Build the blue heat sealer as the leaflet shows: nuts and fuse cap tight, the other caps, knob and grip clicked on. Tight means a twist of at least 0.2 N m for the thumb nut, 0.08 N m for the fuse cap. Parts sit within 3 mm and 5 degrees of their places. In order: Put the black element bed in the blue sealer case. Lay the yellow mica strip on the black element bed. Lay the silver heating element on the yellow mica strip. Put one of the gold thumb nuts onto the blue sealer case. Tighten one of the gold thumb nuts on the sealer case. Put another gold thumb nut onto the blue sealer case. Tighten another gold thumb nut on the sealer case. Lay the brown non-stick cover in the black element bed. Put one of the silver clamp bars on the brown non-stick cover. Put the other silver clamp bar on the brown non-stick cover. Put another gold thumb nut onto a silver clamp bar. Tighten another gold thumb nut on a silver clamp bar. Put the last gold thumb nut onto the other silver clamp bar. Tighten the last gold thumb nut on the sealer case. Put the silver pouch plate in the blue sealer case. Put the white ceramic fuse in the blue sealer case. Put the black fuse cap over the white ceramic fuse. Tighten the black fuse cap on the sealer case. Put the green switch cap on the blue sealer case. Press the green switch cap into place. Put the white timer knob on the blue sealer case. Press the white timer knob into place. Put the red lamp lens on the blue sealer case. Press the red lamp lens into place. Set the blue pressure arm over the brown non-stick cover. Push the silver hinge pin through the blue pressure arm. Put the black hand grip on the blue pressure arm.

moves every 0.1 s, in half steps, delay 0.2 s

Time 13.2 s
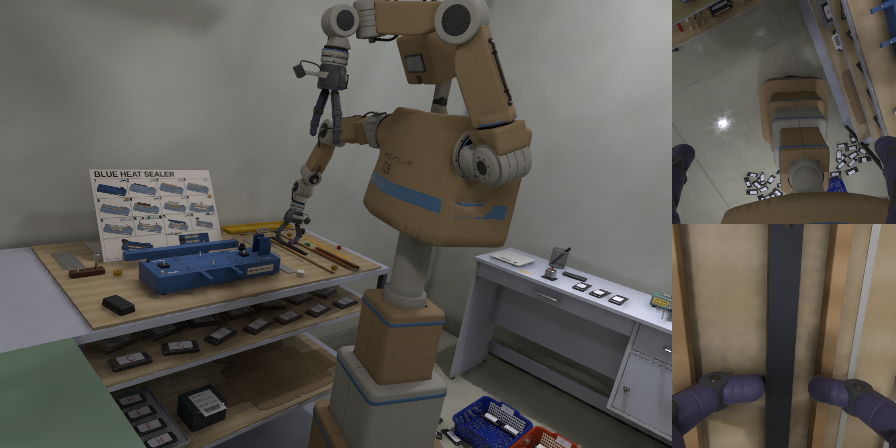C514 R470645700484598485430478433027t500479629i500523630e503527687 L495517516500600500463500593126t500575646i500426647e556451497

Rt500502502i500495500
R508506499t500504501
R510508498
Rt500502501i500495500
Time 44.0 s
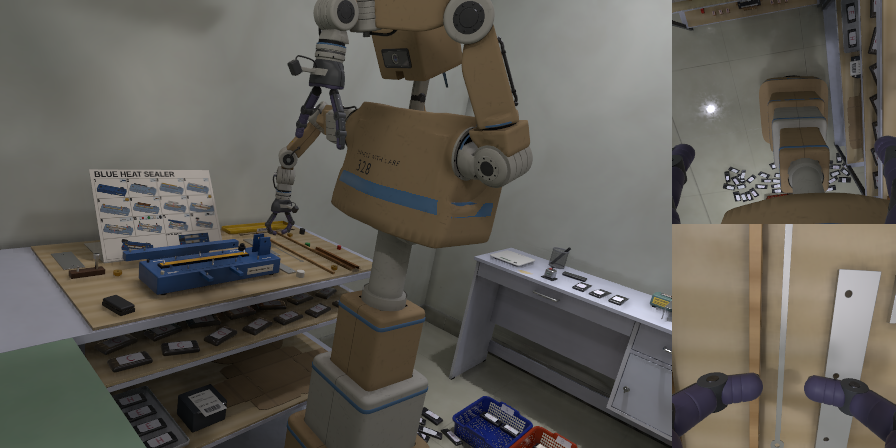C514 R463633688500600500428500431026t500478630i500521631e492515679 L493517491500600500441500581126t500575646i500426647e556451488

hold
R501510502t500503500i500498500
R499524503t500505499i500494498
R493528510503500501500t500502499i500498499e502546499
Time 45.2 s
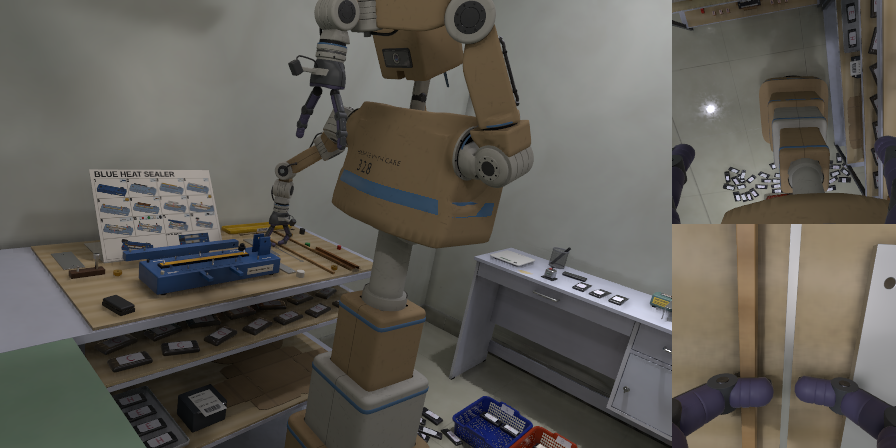C514 R462645689500600501428501431013t500485624i500515629e500538676 L493517491500600500441500580126t500575646i500426647e556451488

Rt500495509
Rt500500507i500495500
R498504496t500500506i500495500
R496502495t500501505i500495500e505512498
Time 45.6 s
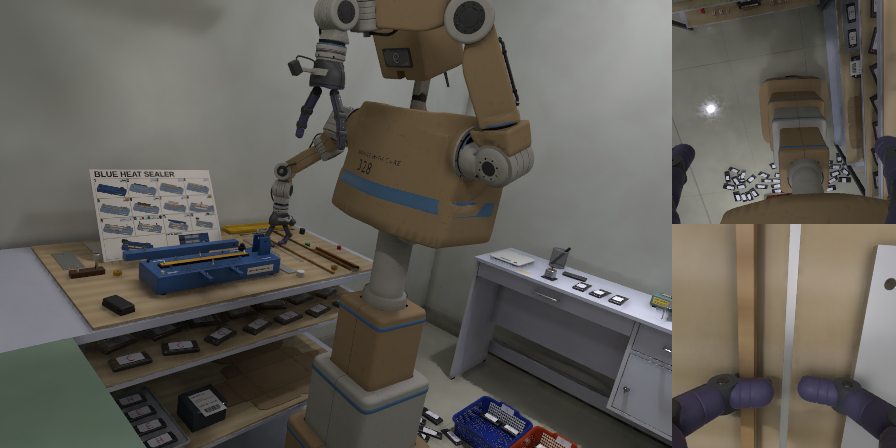C514 R462645689501600501428501431014t500486625i500516631e500538676 L493517491500600500441500581126t500575646i500426647e556451488

Ri500495500
Rt500501504i500495500
Rt500501503i500495500
Rt500502503i500495500
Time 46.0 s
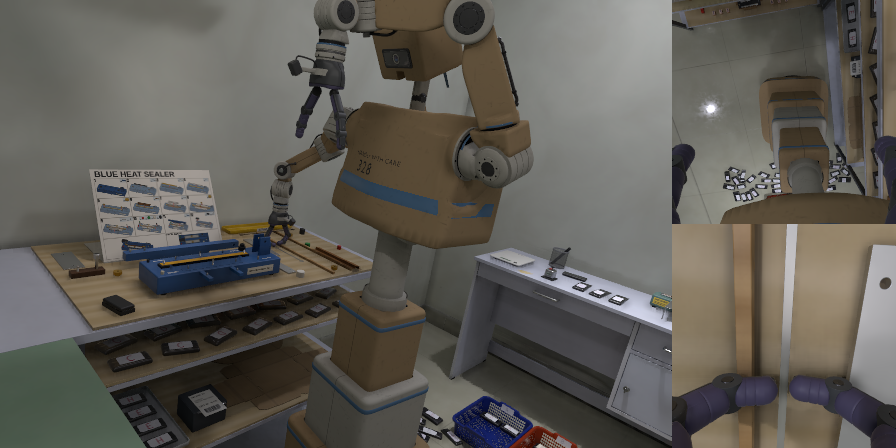C514 R462645689501600501428501431005t500488627i500510631e500539676 L493517491500600500441500581126t500575646i500426647e556451489

Rt500502503i500496500
Rt500502503
Rt500502503
Rt500502503
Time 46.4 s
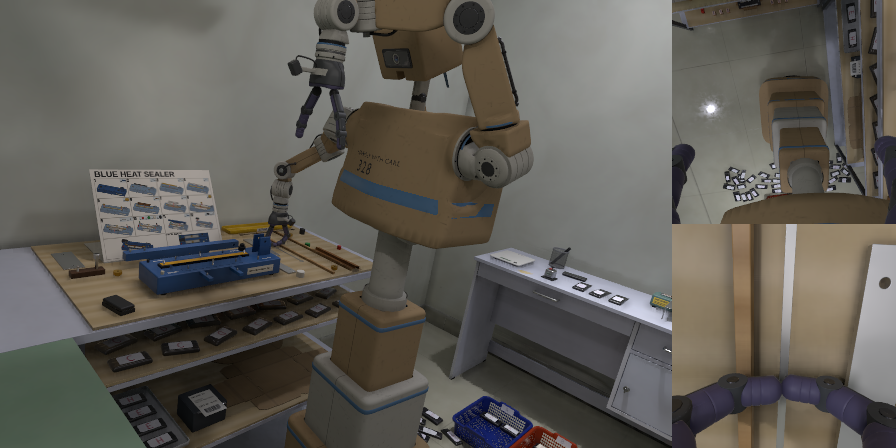C514 R462645689501600501428501431000t500492628i500506631e500539676 L493517491500600500441500581126t500575646i500426647e556451489

Rt500503502
R499502498t500501502
R499496498t500500501i500494497
R499482498t500502499i500490494e508496503
R502458499t500506496i500486491e518480507
R503430497t500504498i500490494e521462513
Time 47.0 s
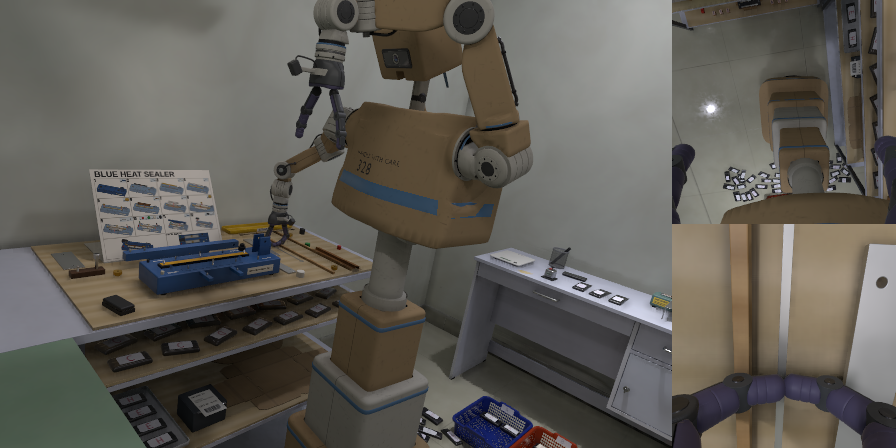C514 R461644689500600500428500431000t500493629i500505631e501538676 L493517491500600500441500581126t500575646i500426647e556451489

R499406487500496500500t500499500i500497498e517446514
R491388475500490500500e511432515
R480392456500480500500i500498498e500434511
R472404436498472501500e477436508
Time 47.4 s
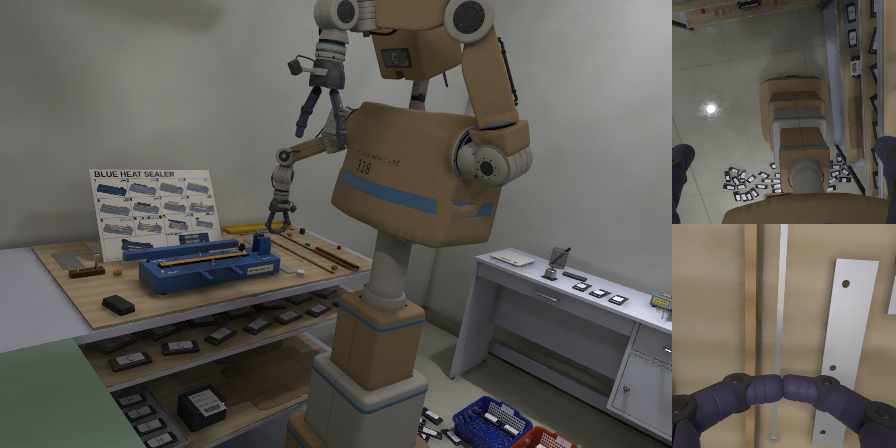C514 R461625686500600501430500429000t500491629i500504631e506527679 L493517491500600500441500581126t500575646i500426647e556451488

R462424414497464499500e458440503
R455446400499456498500e436446498
R453470390499452498500e419468490
R453484385499452498500e409490482
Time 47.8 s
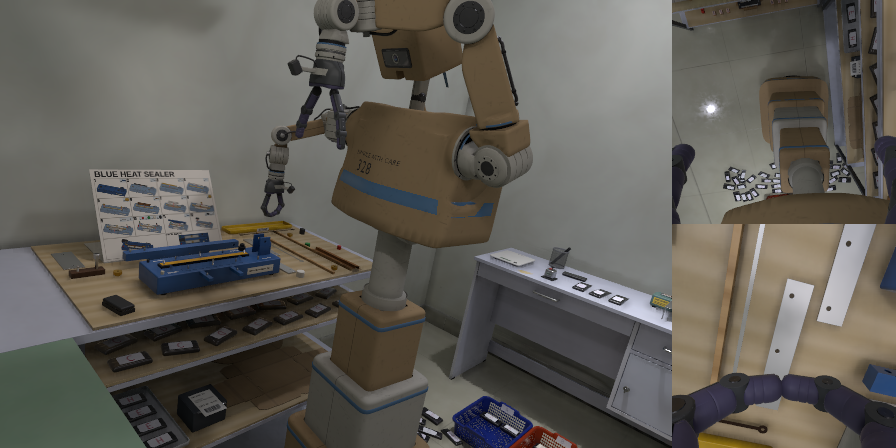C514 R452609670499600501450500413000t500491629i500505631e499515680 L493517491500600500441500581126t500575646i500426647e556451488

R451492384499452498500e403506478
R451496386498450501500e403512469
R452496388498450501500e401514459
R453496390500452500500
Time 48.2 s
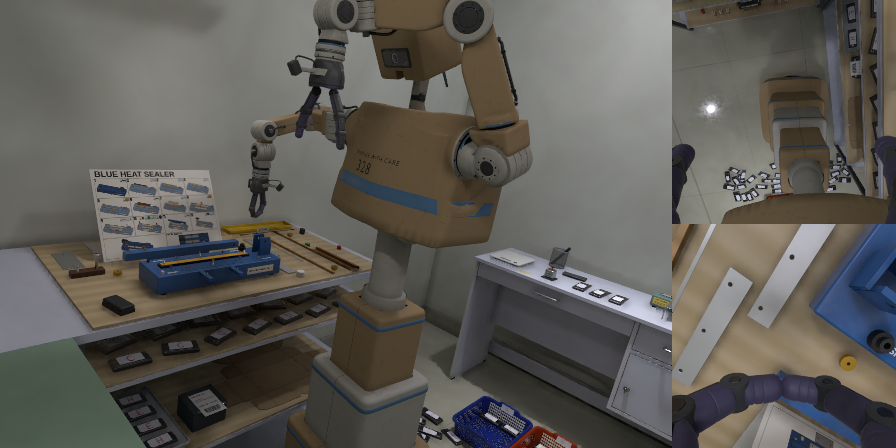C514 R442608646500600501484501401000t500491629i500505631e479515675 L493517491500600500441500581126t500575646i500426647e556450488

R453496390500452500500
R451498386500452500500
R453498390500452500500
R453500390500452500500
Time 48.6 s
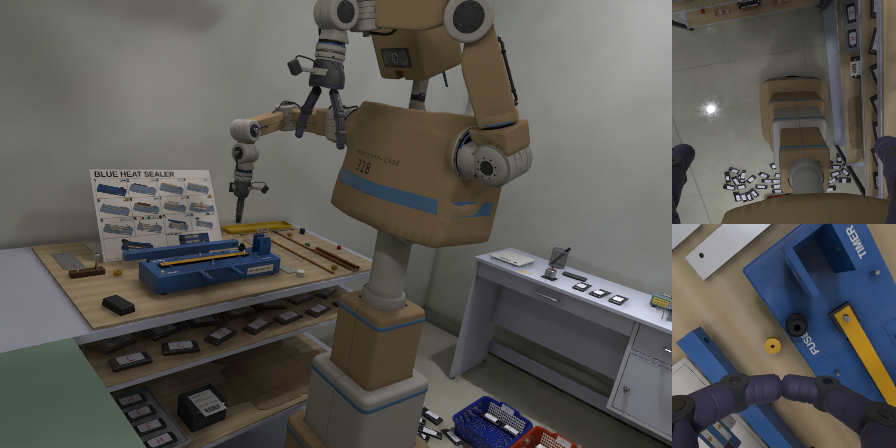C514 R431608622500600501520501402000t500491629i500505631e458517661 L493517491500600500441500581126t500575646i500426647e556450488

R452504388500452500500
R454512391500452500500e437508397
R457528399498456501500e447512395
R462542414499462503500e462518405
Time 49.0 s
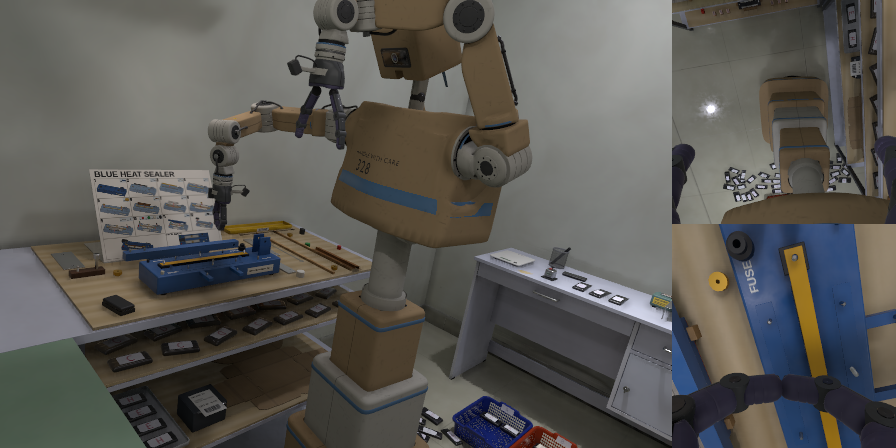C514 R420610598501600502553501415000t500491629i500505631e442519640 L493517491500600500441500581126t500575646i500426647e556450488

R477552443499474503500
R490546474499488503500
R499526494
hold
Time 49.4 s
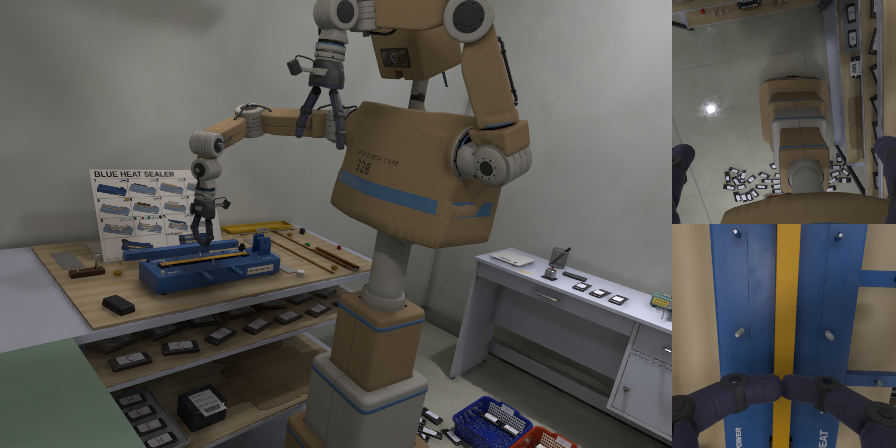C514 R414620585500600502569501428000t500491629i500505631e437524625 L493517491500600500441500581126t500575646i500426647e557450488

hold
R504498500500500500500
R504498498
hold
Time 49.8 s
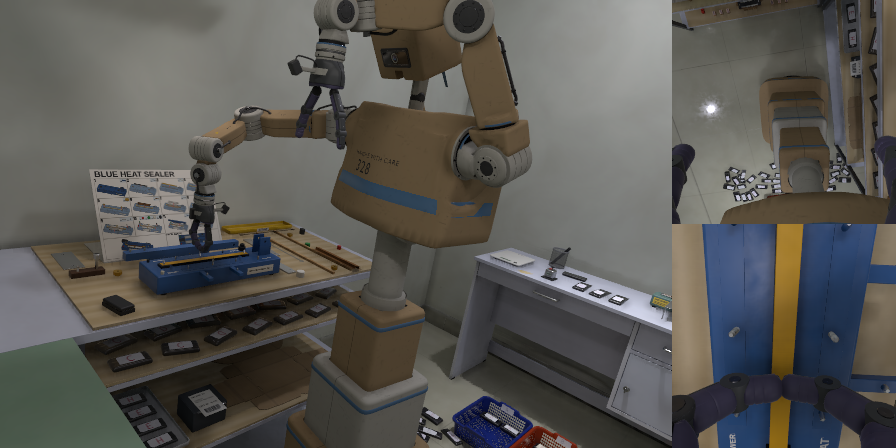C514 R414621585500600501569501428000t500491629i500505631e437524625 L493517491500600500441500581126t500575646i500426647e557450488

R505488506i500498498
R514466522t500495500i500504499
R526450543t500488502i500514500
R541452573t500485501i500518500
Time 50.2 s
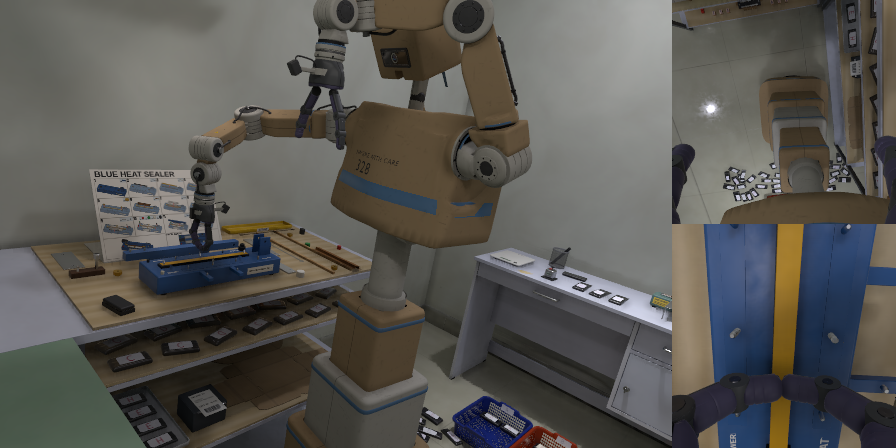C514 R415619587500600501569501428000t500491629i500505631e437523627 L493517491500600500441500581126t500575646i500426647e556450488

R554468596
R558480606
R561490608
R561494607t500501500i500501500
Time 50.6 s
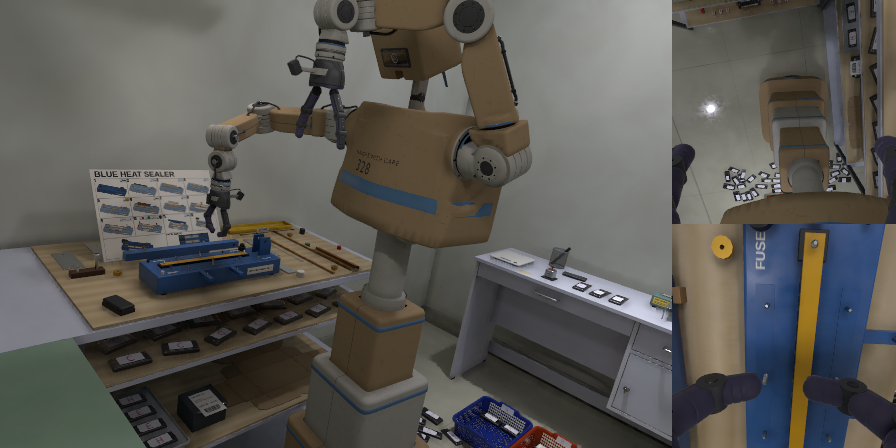C514 R425612606499600501569501428030t500476630i500522631e447519648 L493517491500600500441500581126t500575646i500426647e556450488

R562496610t500501500
R561498608499500498500
R559498607e600492567 Le496502506
R560498609
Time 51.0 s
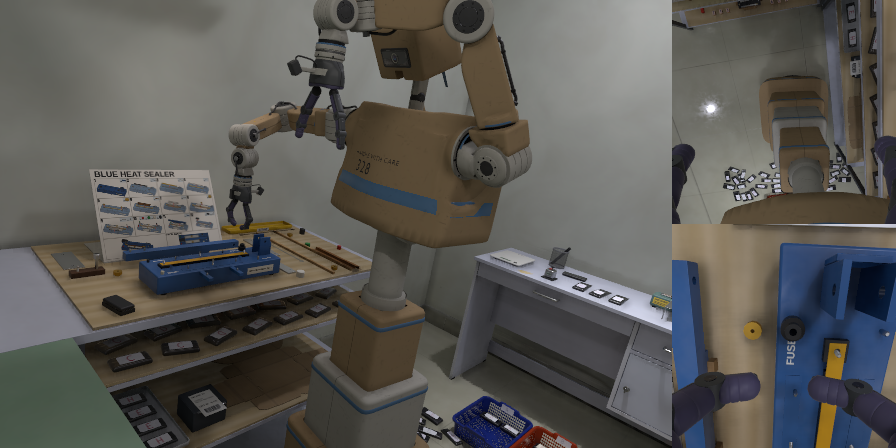C514 R437611629500600501569501428030t500477630i500523631e465516667 L493517491500600500441500581126t500575646i500426647e556450488

R561498608
R561496608500500500500
R561498608e599486526
R560504609e591492517
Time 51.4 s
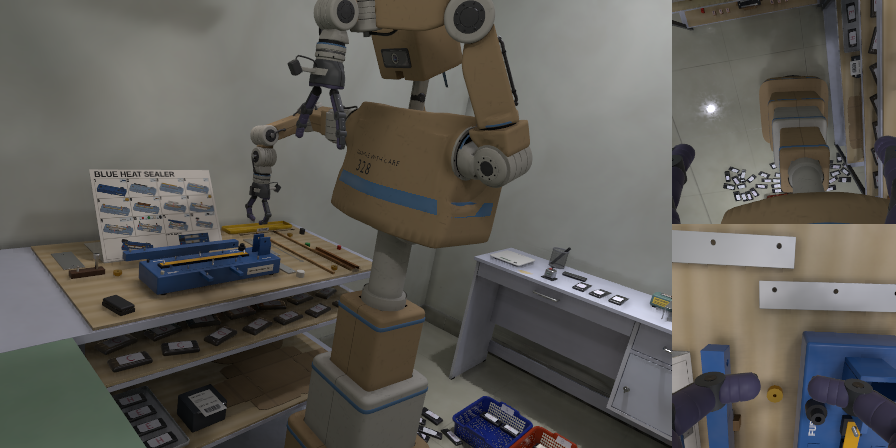C514 R449611653500600500569500428030t500477630i500523631e488513677 L493517491500600500441500581126t500575646i500426647e556451488

R559516607
R555532600
R552552593
R541578573e509540500 Le497498503
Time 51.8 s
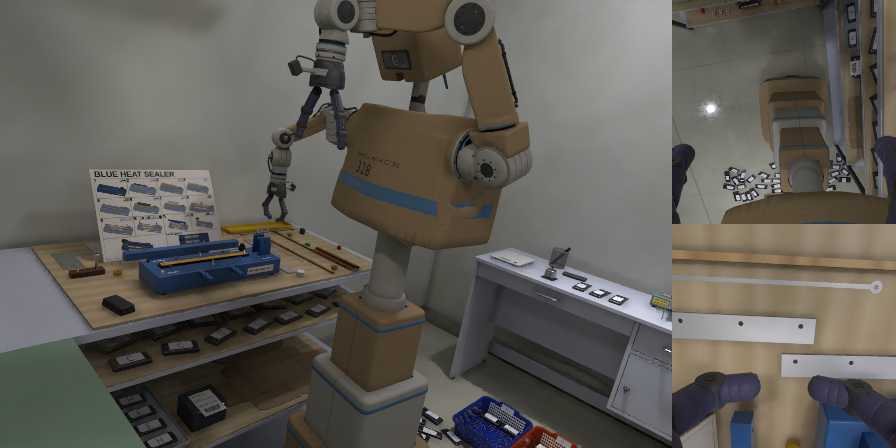C514 R461615675500600500569500428030t500477630i500523631e503512680 L493516491500600500441500580126t500575646i500426647e556451489

R528588549e493558499
R516578526
R506556508
R502526499
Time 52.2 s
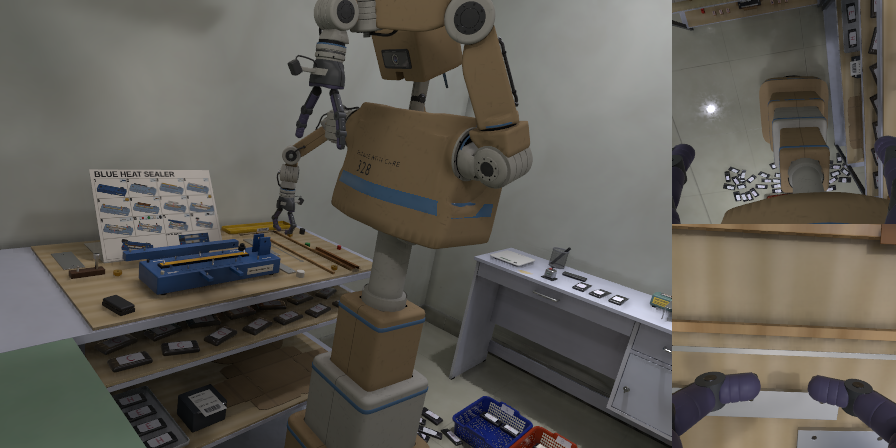C514 R467633687500600499569499428030t500477630i500523631e503521680 L493517491500600500441500581126t500575646i500426647e556451488

R501504497
hold
hold
hold
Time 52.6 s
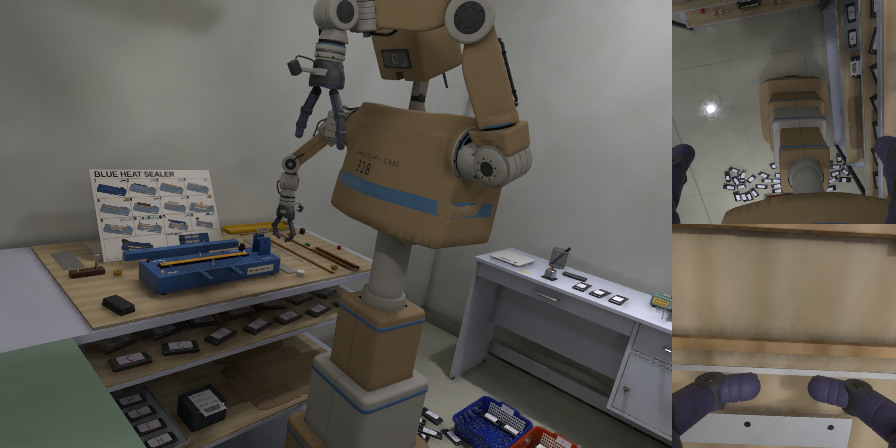C514 R467637687500600500569500428030t500477630i500523631e502524679 L493517491500600500441500581126t500575646i500426647e557451488

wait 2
R500498500
hold
R502496499
hold
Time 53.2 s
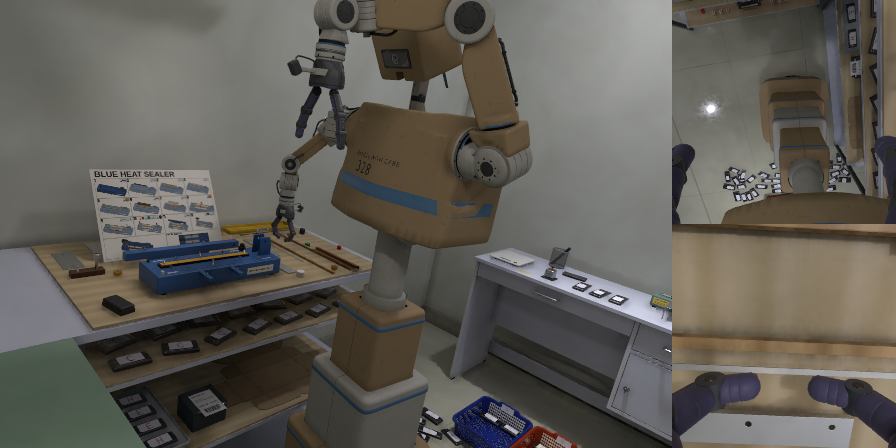C514 R467637688500600500569500428030t500477630i500523631e502524679 L493517491500600500441500581126t500575646i500426647e557451488

hold
R506510495505500496500
R512526488510502489500e475528494
R510532489510500489500e487546490
R506532493508500492500e505560487
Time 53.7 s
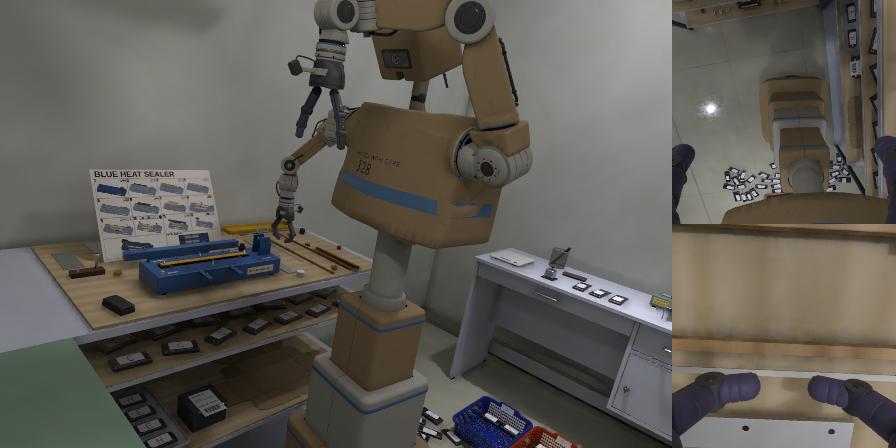C514 R468640687504600504569500427030t500477630i500523631e500526679 L493517491500600500441500581126t500575646i500426647e556451488

R505526496e514556487
R505516496e509540490
R504506498e502520495
hold
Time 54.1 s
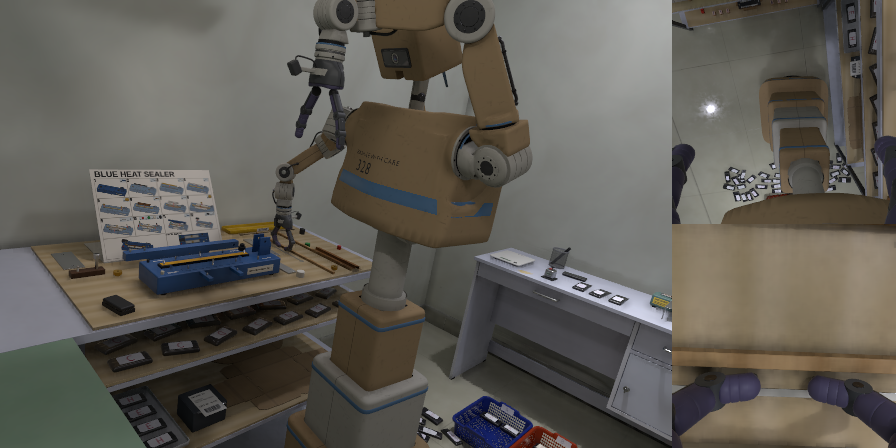C514 R469646686507600507569500427030t500477630i500523630e502537677 L493517491500600500441500581126t500575646i500426647e556450488

hold
R498500495
R493500490
R487500486
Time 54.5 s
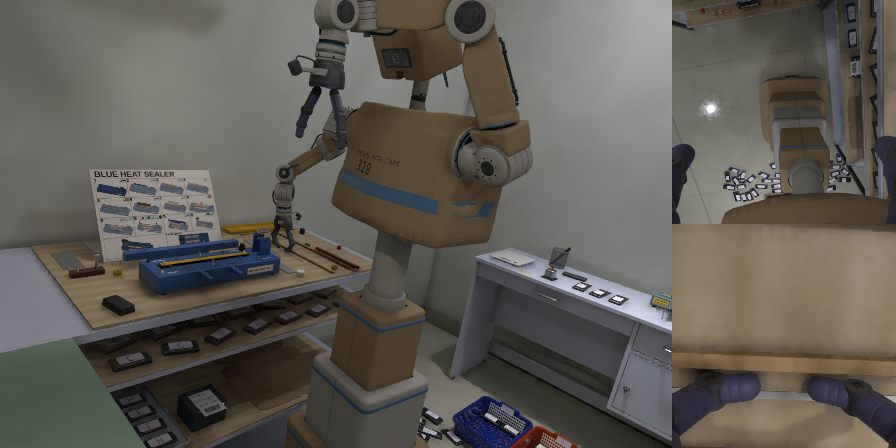C514 R469646685507599507569500427029t500477630i500523630e502538676 L493517491500600500441500581126t500575646i500426647e556451488

R484498483t500499501e489514494
R483498481i500501502e490516493
R486498484e491512495
Re494512496
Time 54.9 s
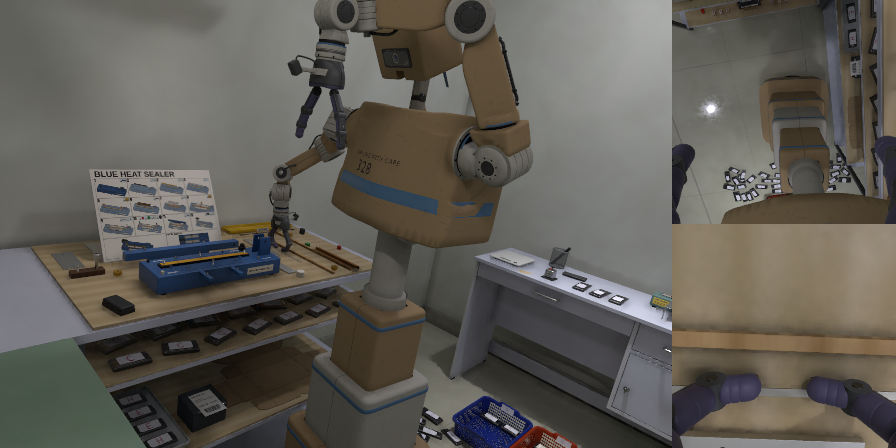C514 R465646682507599507569500427029t500477630i500522630e500539676 L493517491500600500441500581126t500575646i500426647e556450488

Rt500499501i500502502e500514496
R502500499
Rt500499501
R502500499500500500500
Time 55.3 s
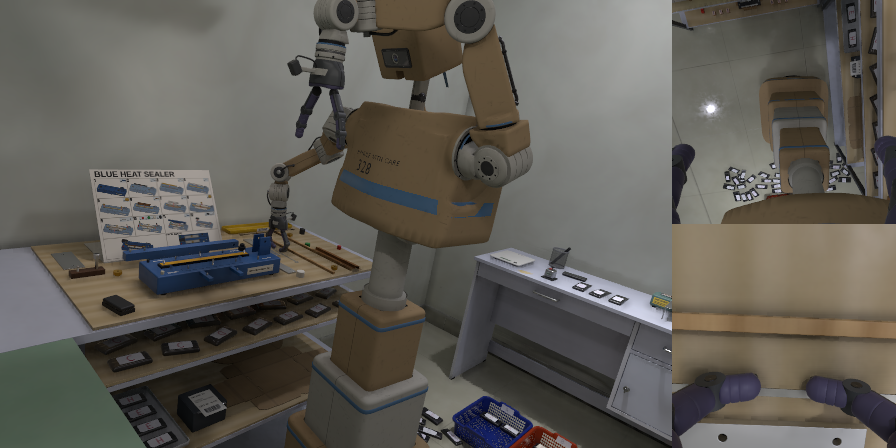C514 R464646681507599507569500427029t500477630i500522630e501541675 L493517491500600500441500581126t500575646i500426647e556450488

Ri500503502
Rt500504501i500496501
R504500500t500505500
R507498501500498500500i500495500e505510498
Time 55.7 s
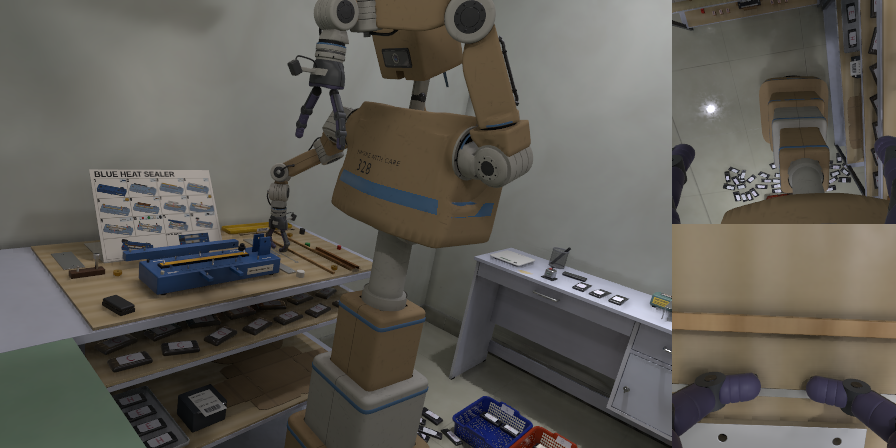C514 R464646681508599507569500427028t500477630i500522630e500541675 L493517491500600500441500581126t500575646i500426647e556450488

R509486500500490500500t500503500i500496500e515506500
R508474494498478501500t500502500e518490505
R514472483494454501500t500500499i500496498e513476510
R519478474491430500500t500504497i500491496e511470510
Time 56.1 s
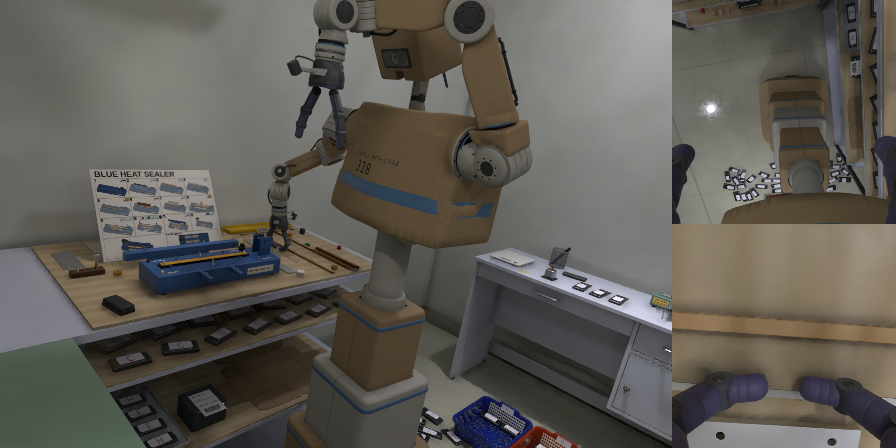C514 R465643681507600507575499433018t500482630i500517630e503541675 L493517491500600500441500581126t500575646i500426647e556451488

R521482469491416500500t500500499i500498500e511468510
R521482469492412501500t500503499i500496499e513468510
R521482469492414501500t500499502i500505503e510468509
R523482468492412501500i500504502e510466509
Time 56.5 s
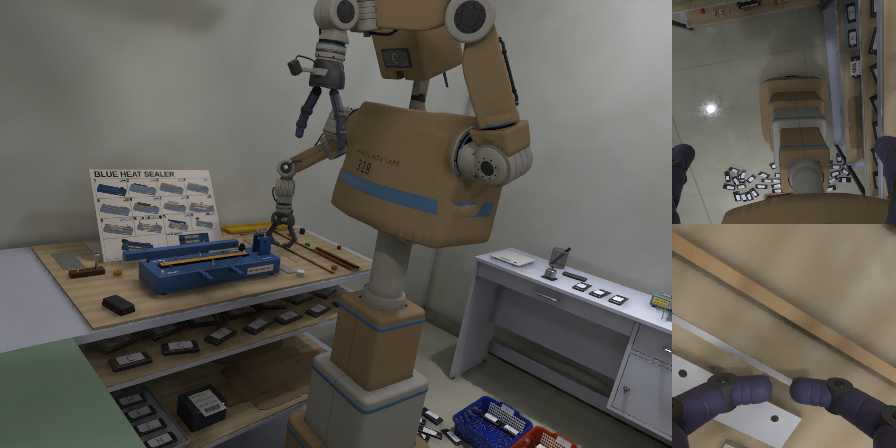C514 R469640675504600504599496484011t500484628i500512629e507534678 L493517491500600500441500581126t500575646i500426647e556451488

R523482468493412503500e510468507
R521482469495414502500e511470506
R517486475495430504500
R514490483497448503500
